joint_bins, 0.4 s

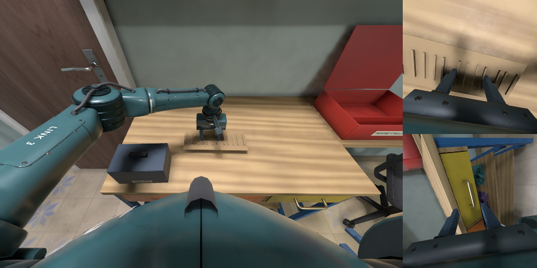R joints -18 95 -89 119 96 75 -113, 147 -437 770, 84 1 -55, -55 2 -84, 51. L joints 82 1 -100 65 87 -77 64, 502 -38 822, 0 0 -100, 1 100 0, 60. Torso joints 371. Base. Head 0 49. Camera 108 0 1297, 66 0 -75, 0 -100 0

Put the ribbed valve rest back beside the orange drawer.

128 128 128 128 128 128 128 118 125 103 129 115 126 124 131 128 128 128 128 128 128 128
